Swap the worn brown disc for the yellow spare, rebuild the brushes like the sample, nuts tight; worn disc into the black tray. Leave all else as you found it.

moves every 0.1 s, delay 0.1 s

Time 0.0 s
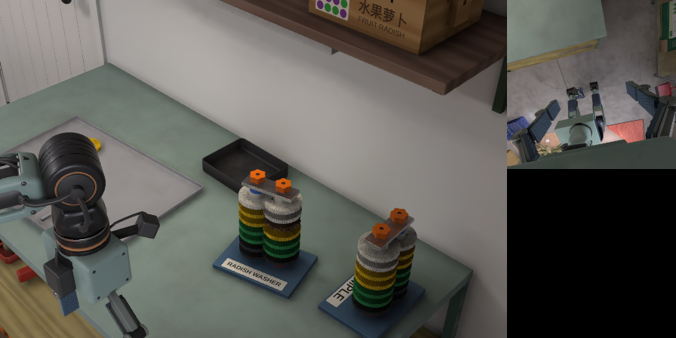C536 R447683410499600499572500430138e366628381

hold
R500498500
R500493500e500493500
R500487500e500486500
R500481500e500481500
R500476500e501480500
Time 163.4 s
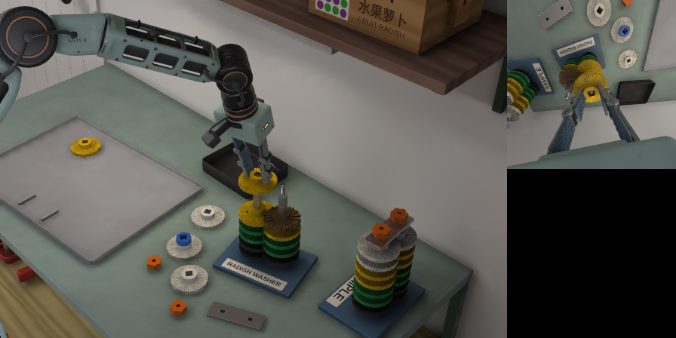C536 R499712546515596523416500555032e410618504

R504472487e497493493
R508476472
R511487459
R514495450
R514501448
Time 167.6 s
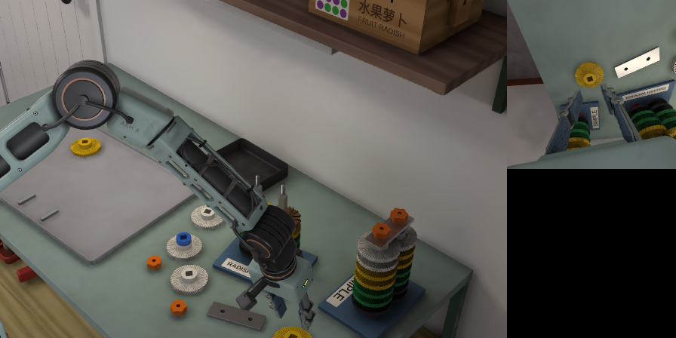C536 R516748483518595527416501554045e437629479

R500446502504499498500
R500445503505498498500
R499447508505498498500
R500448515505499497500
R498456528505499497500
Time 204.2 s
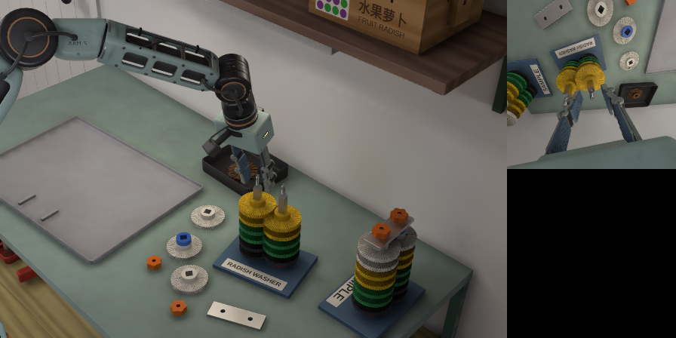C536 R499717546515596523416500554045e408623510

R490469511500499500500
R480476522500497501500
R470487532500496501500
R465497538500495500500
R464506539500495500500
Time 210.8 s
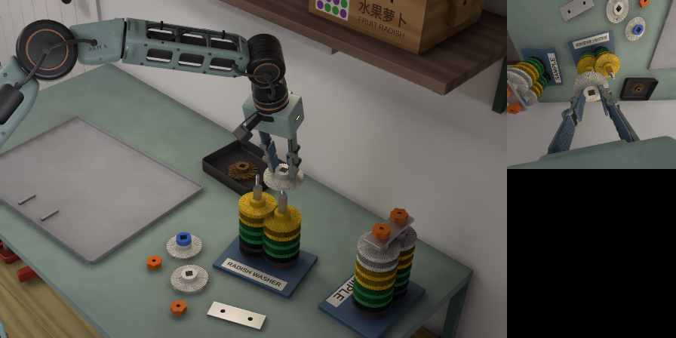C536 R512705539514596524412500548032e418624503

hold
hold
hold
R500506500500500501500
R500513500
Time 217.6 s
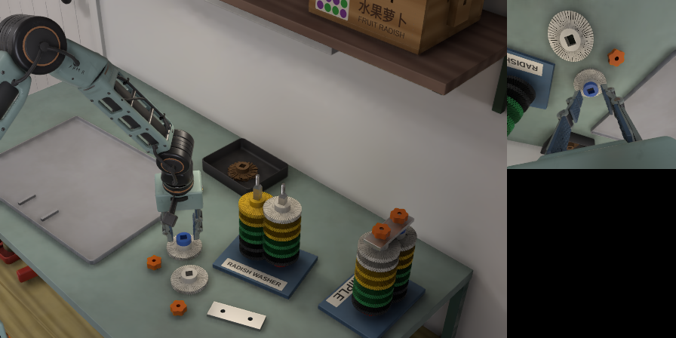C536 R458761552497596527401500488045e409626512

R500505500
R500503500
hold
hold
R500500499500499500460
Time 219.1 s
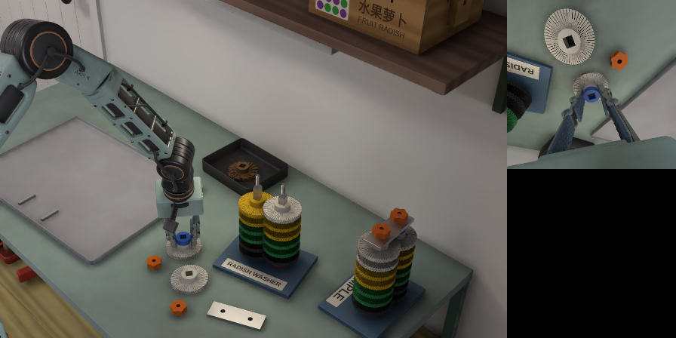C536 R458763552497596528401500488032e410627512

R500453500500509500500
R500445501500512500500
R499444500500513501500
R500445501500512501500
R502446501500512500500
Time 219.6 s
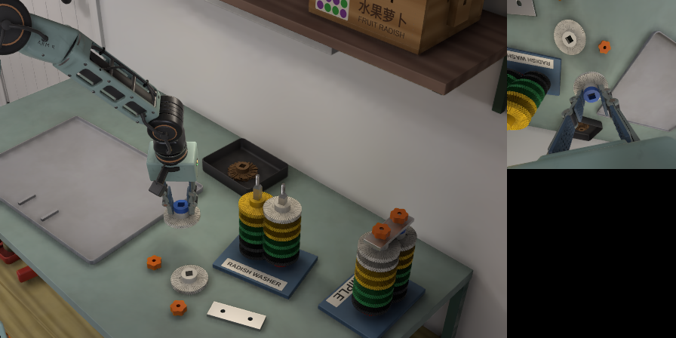C536 R458738552502596528400500506032e397613506

R507446500500512500500
R513447499500512500500e482488491
R524452497500513500500
R534459496500513500500
R544471494500512500500
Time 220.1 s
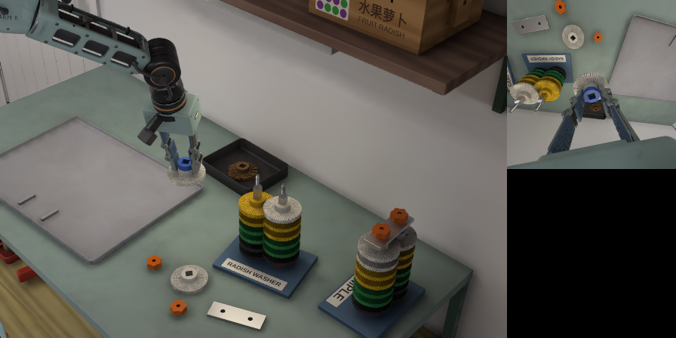C536 R464710551508596527404500529032e386605500

R551482493500512500500
R554492494500512500500
R552498494500512500500
R543505494501509499500
R533509496501506499500
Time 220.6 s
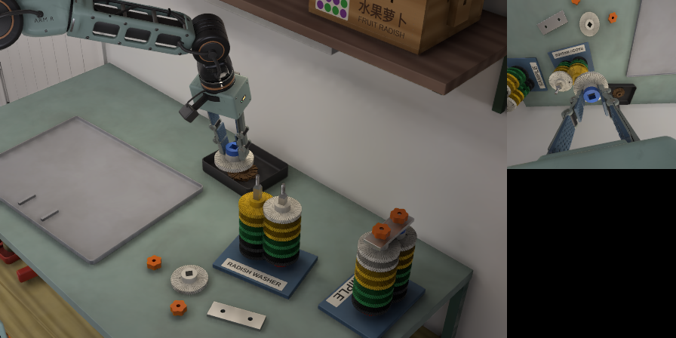C536 R490701548512596523413499550032e400614506

R518510498
R507508500500501499500
R501504500
R500502500
hold
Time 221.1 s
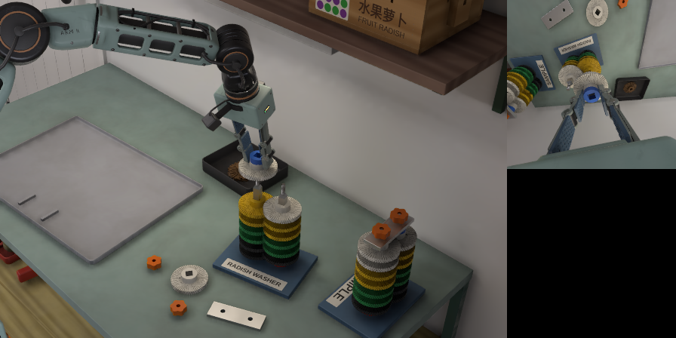C536 R499705547515596523416500555032e406619508

hold
hold
R499507499
R498514499
R499518499
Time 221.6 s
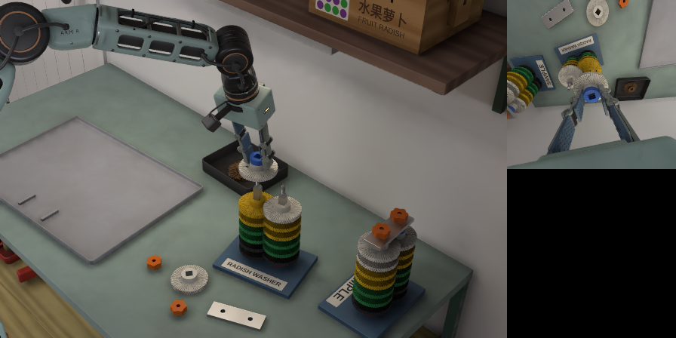C536 R499706546515596523416500555032e406619508

R500519500
R500520500
R500520500
R500519500
R499519500
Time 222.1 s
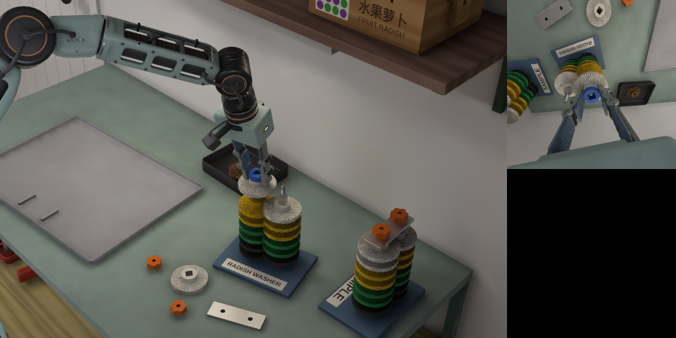C536 R499716546515596523416500555032e408622509

R500514500
R500509500
R500505500
hold
R500502500
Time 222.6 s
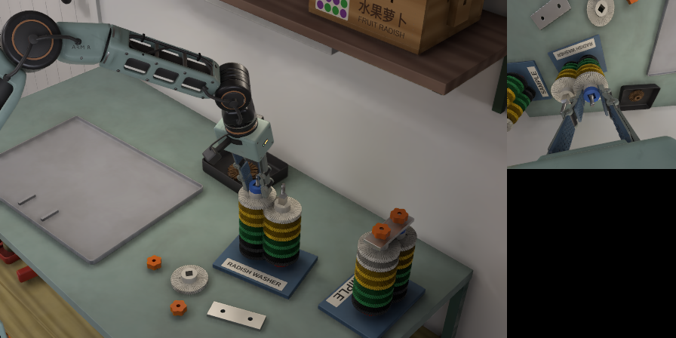C536 R499723546515596523416500555032e409624511

hold
hold
R500502500500500500513
hold
hold
hold
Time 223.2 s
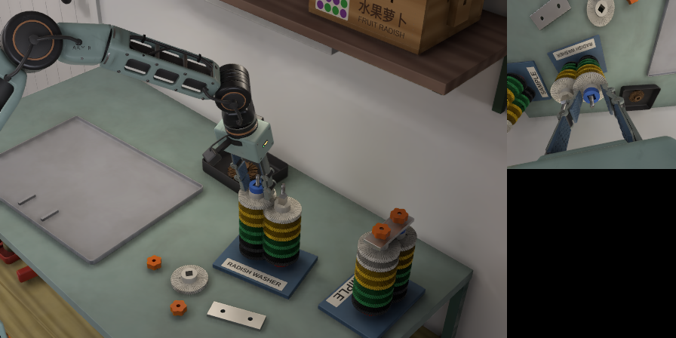C536 R499724546515596523416500554045e409624511

hold
hold
R500494500
R500488500
R500481500
R500476500
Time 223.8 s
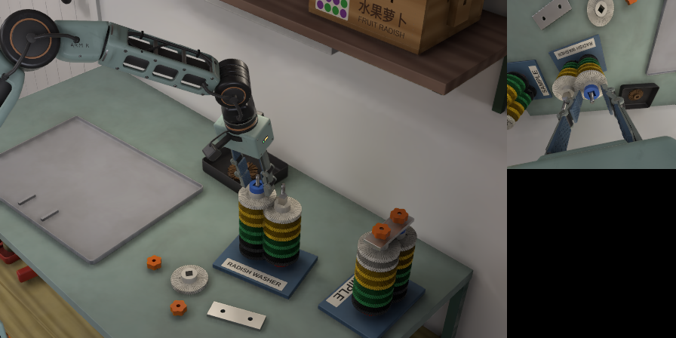C536 R499720546515596523416500554045e409623510

R500474501
R497474499500499500500
R487475494500495500500e487485492
R475477487500490500500e481477486
R463487480500487500500e476472480
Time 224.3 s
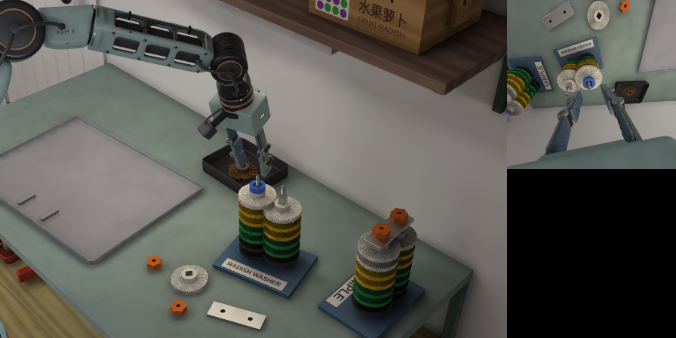C536 R496707545514596524413500550045e405618507

R456497476500486501500
R455507475499486501500
R457514477499486501500
R461525479499486501500
R466535481499486500500
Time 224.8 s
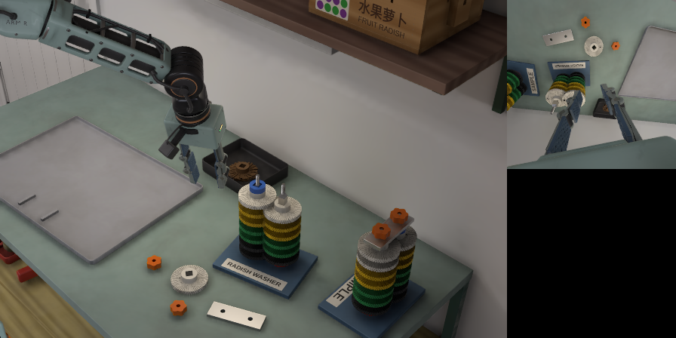C536 R472709532507596527403500526045e392603494

R476544487500486500500
R485549492500486501500
R493553495499486501500
R497554498499486500500
R499553499499487500500
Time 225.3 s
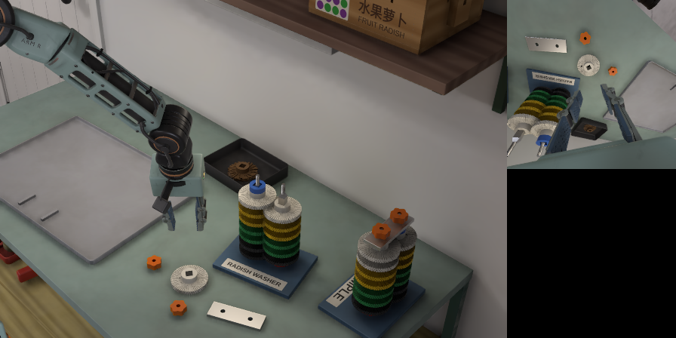C536 R463734527500596528400500500045e398606494

R500551499500487500500
R500540500500490500500e525523511
R500528500500494500500e516517509
R499518500500497500500
R500510500
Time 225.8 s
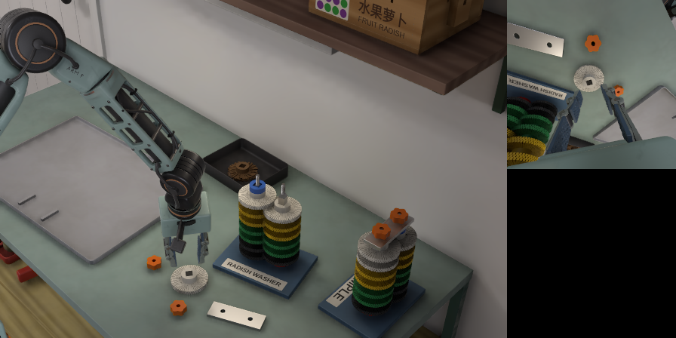C536 R462756527494596527402499481045e413618501

R500504500
R500501500
hold
hold
R500500500
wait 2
R501508499
R502515498
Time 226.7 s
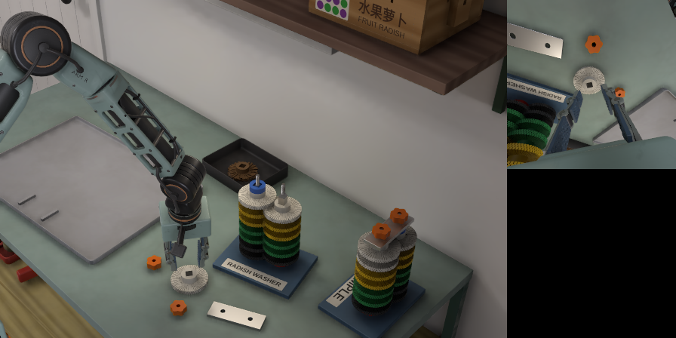C536 R462757527494596527402499481045e415620502

R502516499
R500512500
R499508500
R500505500500500499500
hold
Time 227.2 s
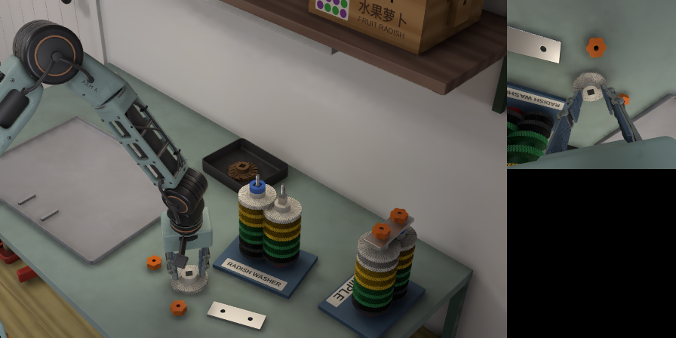C536 R463764527494596527402499481045e419624502

hold
hold
R500500500500500500460
R500500500500500500460
R500500500500500500460
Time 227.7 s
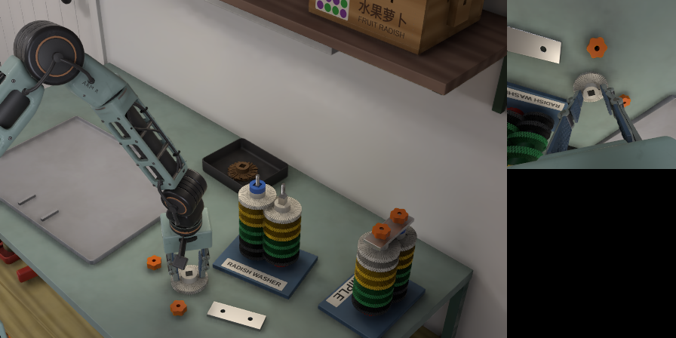C536 R463765527495596527402500481039e419624502

R500500500500500500466
hold
hold
hold
hold
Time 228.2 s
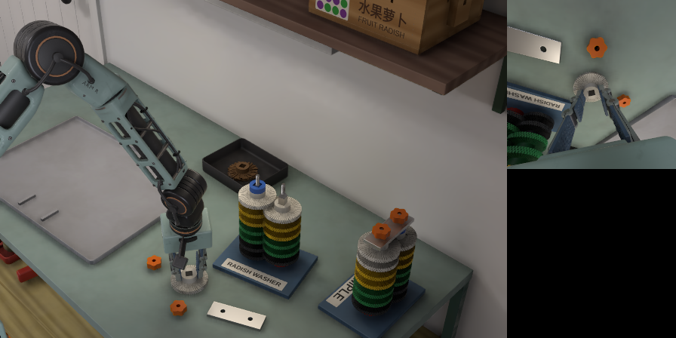C536 R463765527495596527402500481032e419624502

hold
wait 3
R500491500
R500479500500501500500
R500464500500505500500
R500454500500509500500
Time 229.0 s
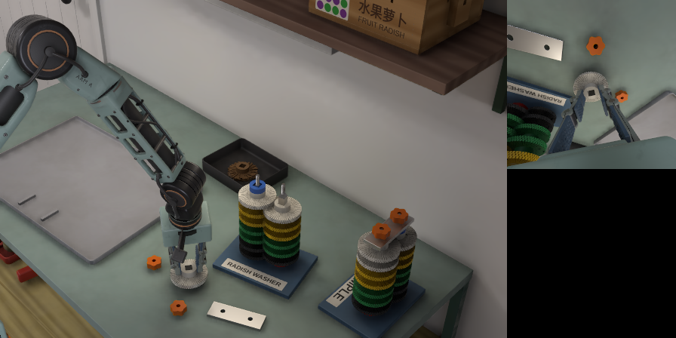C536 R463759527496596527402500483032e416621502

R500447501500510501500
R500446501500511501500
R501445501500511500500
R501446500500511500500
R505446501500511501500
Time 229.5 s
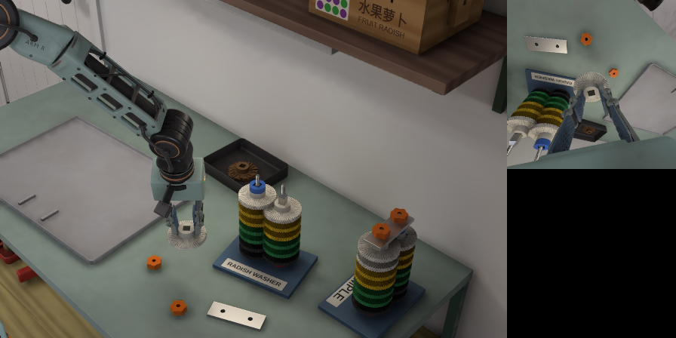C536 R463730527501596528400501502032e400606495

R511447503500511501500
R521453506500511500500
R531459509500511500500
R540470511500511500500
R548480512501511500500
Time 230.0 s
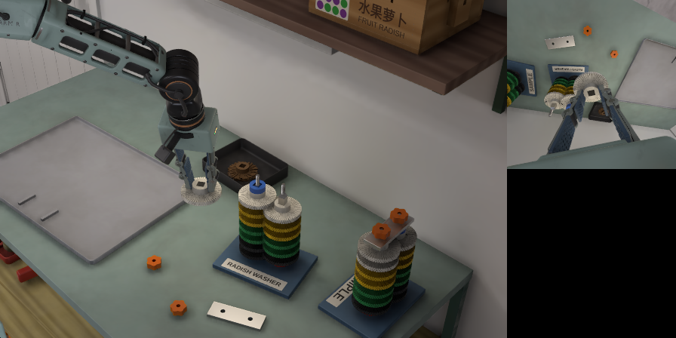C536 R474705529506596526403500523032e391601490

R552490513501511500500
R553497513501511499500
R552500514501510499500e533532520
R550502513501510499500
R540507511500508499500
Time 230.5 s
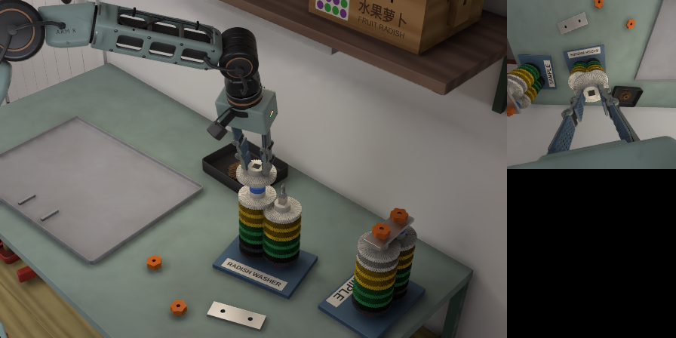C536 R501701536510596525409499542032e408615501

R529510507500505499500
R516509504
R507507502501501499500
R502504501
R500502500500500499500
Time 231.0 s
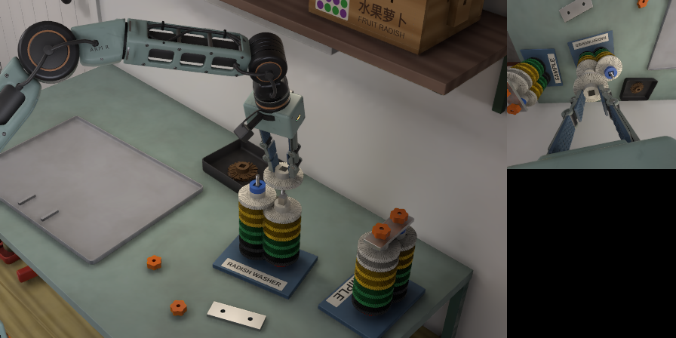C536 R512705539513596524413499549032e418625504

R500501500
hold
hold
R499506500
R499512500
R499516500
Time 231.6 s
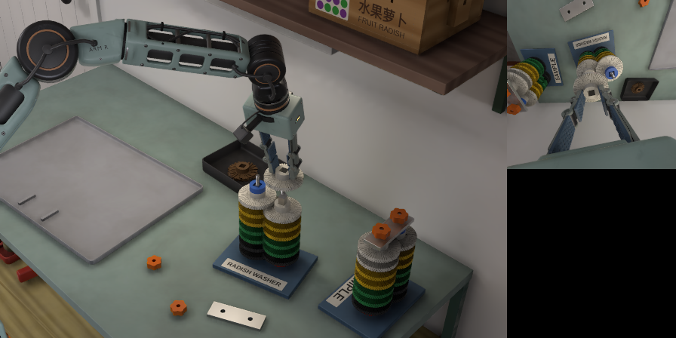C536 R512706539514596524413500549032e418625504

R500517500
R500517500
R500517500
R500517500
R500515500
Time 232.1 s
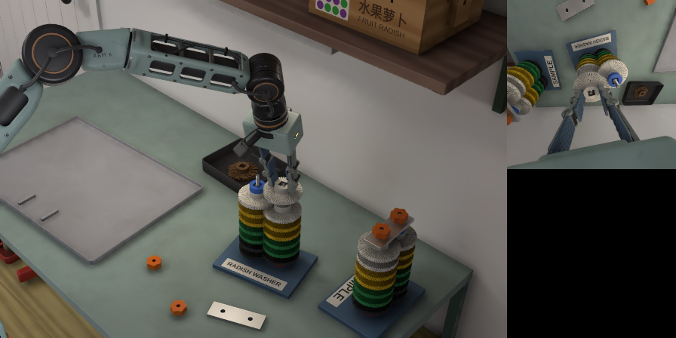C536 R512715539513596524413500548032e419628506

R500511500
R500506500
R500503500
R500502500
hold
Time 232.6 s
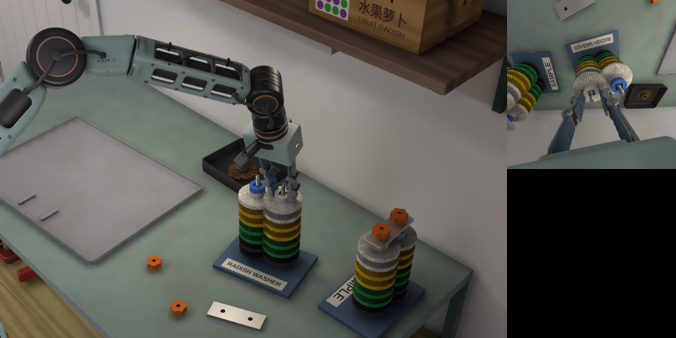C536 R512720539514596524413500548032e420629506

hold
R500501500500500500513
hold
hold
hold
hold
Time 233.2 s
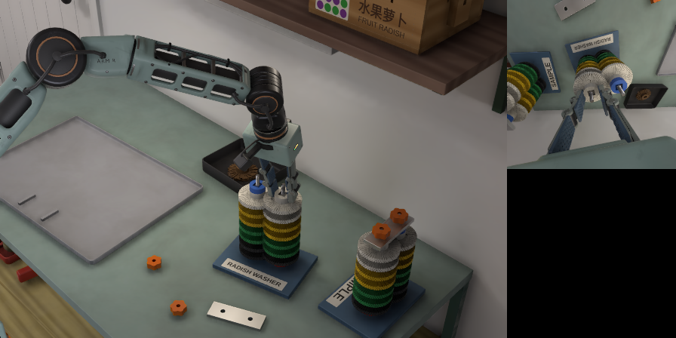C536 R512720539514596524413500548032e420629507

hold
R500499500
hold
hold
hold
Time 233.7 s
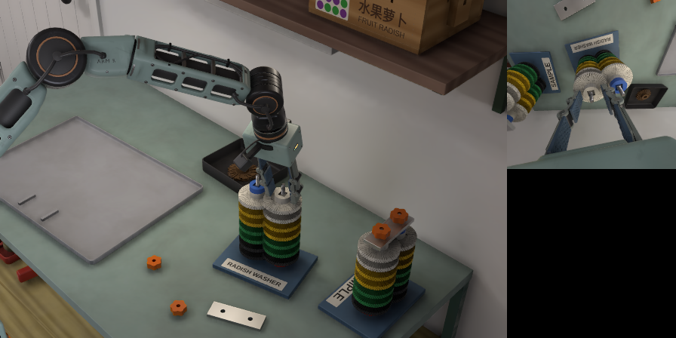C536 R512720539514596524413500548045e420629507

R500492500
R500483500500500500540
R500474500500500500540
R498471498500500501540
R492471489500499500540
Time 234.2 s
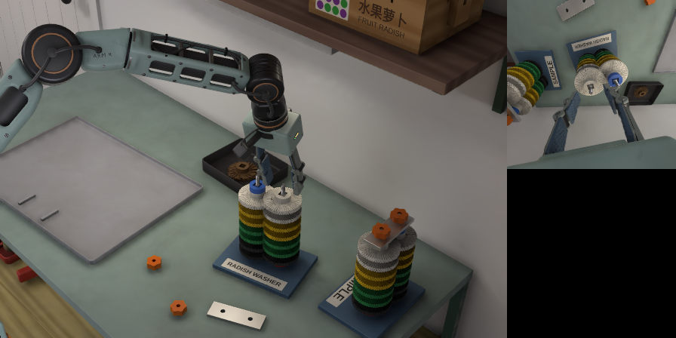C536 R512712539514596524413500548062e419627505

R485477477500498500540
R478486466500498500540
R474496459500498500540
R473505457500498501527e480476484
R472510458500498501500
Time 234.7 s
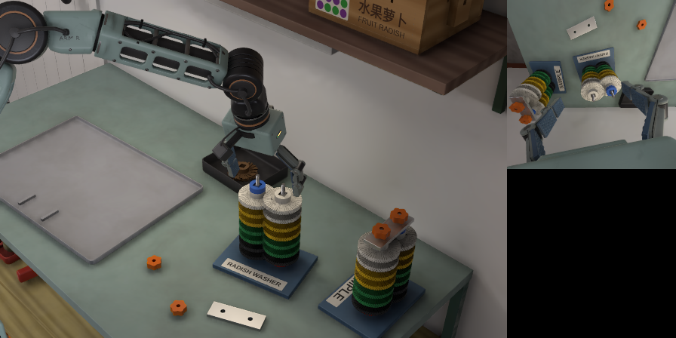C536 R502704523513596525411500546132e410614498

R474520460499498501500
R478529465499498501500
R483540473499498501500
R489545482499498500500
R493549489499498500500
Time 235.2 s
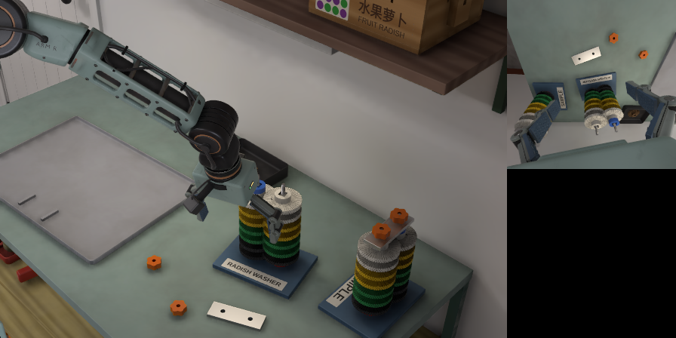C536 R490720505512596526409500542138e406607491

R497551494499498500500
R499552498500498500500
R499553499500498500500
R500551499500498500500
R500547500500498500500e524526506
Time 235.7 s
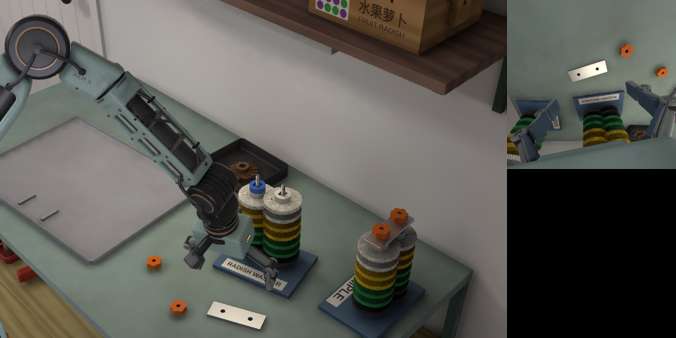C536 R488747503510596526407500538138e418617493

R500539500500498500500
R500526500
R499515500
R500508500
R500504500
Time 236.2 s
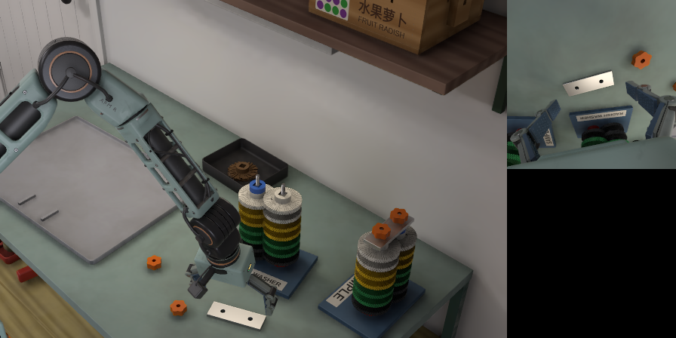C536 R488763503510596526407500536138e428627495

R500502500
hold
R500500500
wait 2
R501508499499499500500
R501516498
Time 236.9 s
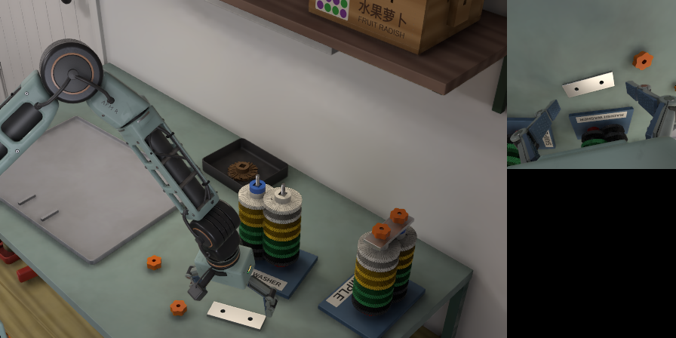C536 R488764503510596526407500536138e428628495

R501517498500499500500
R500513499
R500509500
R500505500
R500502500
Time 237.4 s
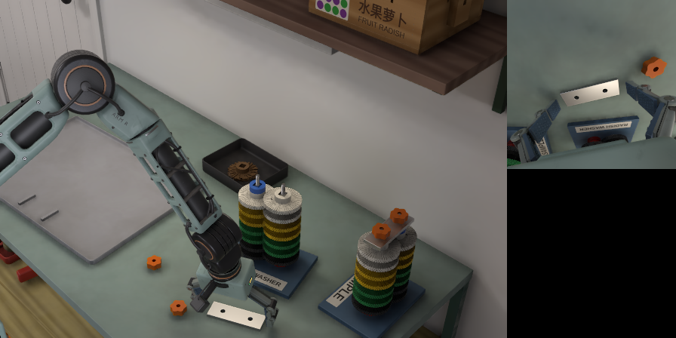C536 R489771503509596526406500535138e432632494

hold
hold
R500500500500500500460
R500500500500500500460
R500500500500500500460
R500500500500500500460
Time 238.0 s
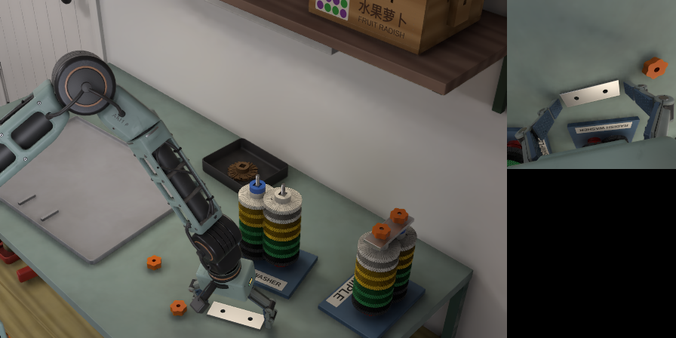C536 R489771503509596526406500535126e432633494

R501500500500500500460
R501502500500500499490
R501502500499500499490
R500502500500500499490
hold
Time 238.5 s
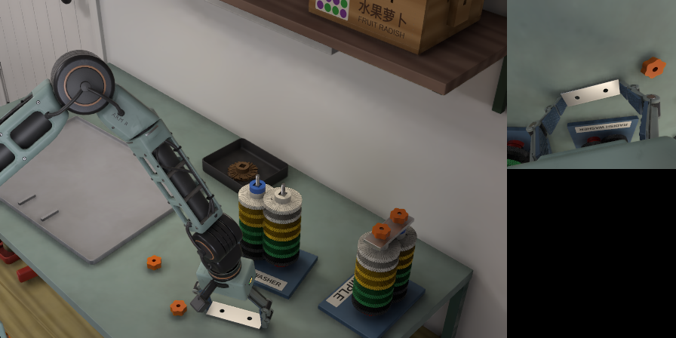C536 R488771503509596526406499534115e432633494

hold
R500502500499500499500
hold
hold
R500493500
R500481500500501499500
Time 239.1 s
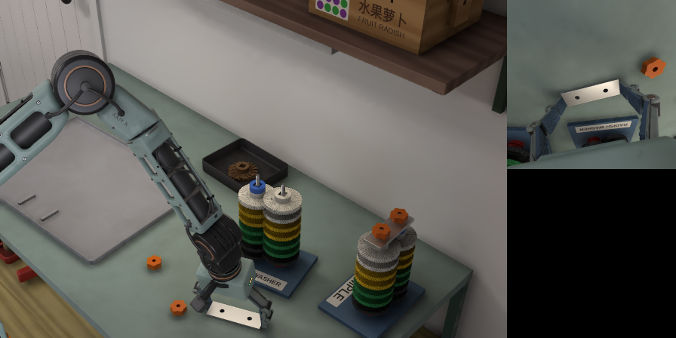C536 R488771503509596526406499535115e432632494

R501463501500502500500
R501450501500502500500
R500443501500503500500
R499444500500503501500
R501444501500503501500
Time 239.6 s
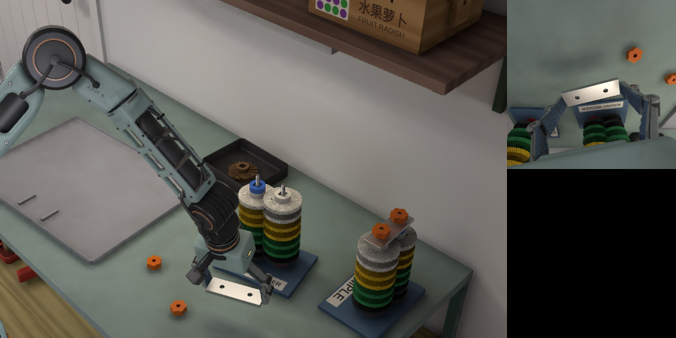C536 R489751503511596526407501538115e421620494

R502444503500503500500
R503444508500503500500
R506446515500503500500
R511453526500503500500
R515462535500502500500e493504514
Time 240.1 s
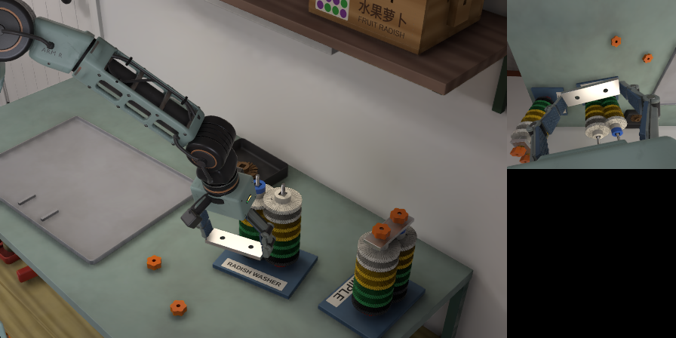C536 R490721506512596525410500543115e407608491

R519474544500502500500
R521484550501503500500
R522493553501503500500
R521499551501503499500
R518505543501502499500
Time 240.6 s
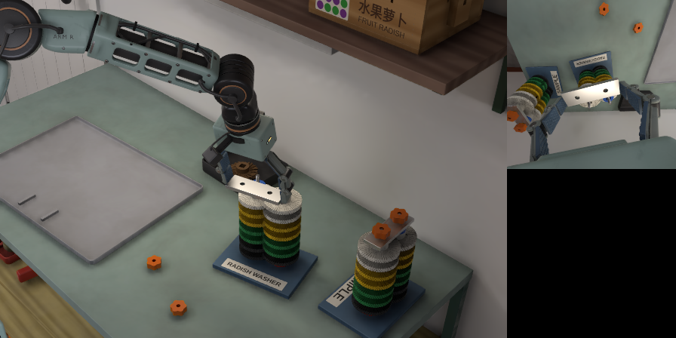C536 R500708529512596524412500548115e408615501

R513509532501501499500
R508509517
R504507507
R501504501
R500503499
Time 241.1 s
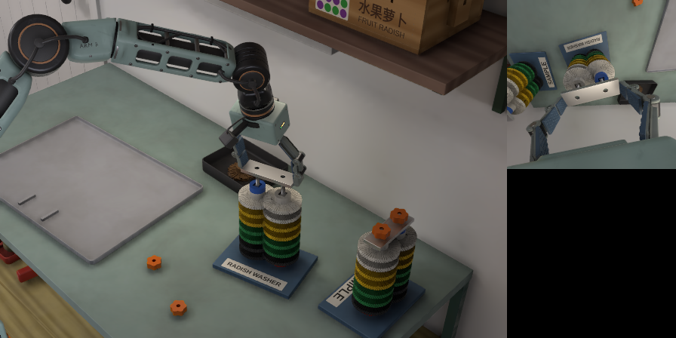C536 R506712544514596524413500550115e413624508

R500501499
hold
hold
R500500500
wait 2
R500502500
R500505499
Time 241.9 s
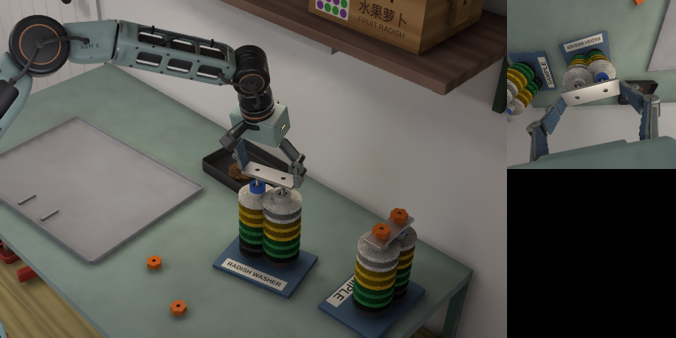C536 R506713543514596524413500550115e413625508

R500506499500501500500
R500504500
R500502501
R500501500
hold
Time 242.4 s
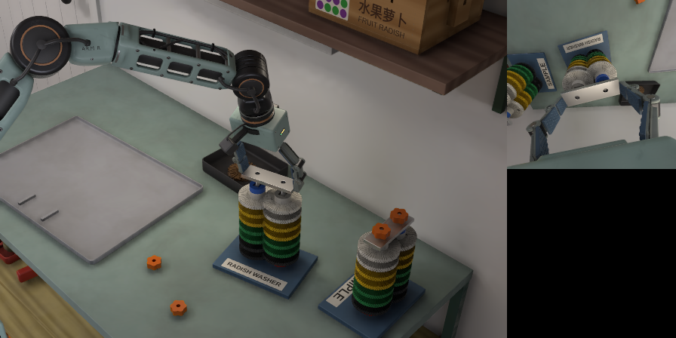C536 R506715543514596524414500551115e414625508

hold
hold
R500505500
R500509500
R500511500
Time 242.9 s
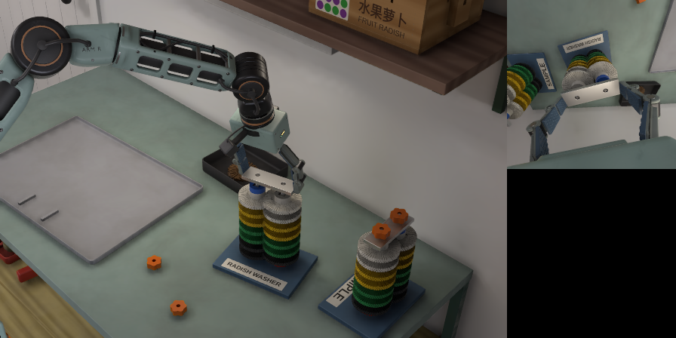C536 R506717543514596524414500551115e414625508

R499510500
R499508500
R500505500
hold
R500502500
